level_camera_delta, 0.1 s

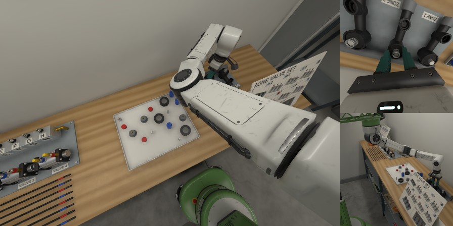R 252 549 471, 0 100 0, -62 0 -78, 34. Base. Head -28 68. Camera 630, 0 93 37, 100 0 0

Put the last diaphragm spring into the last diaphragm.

R483469492500496500500 B500500500 E500499
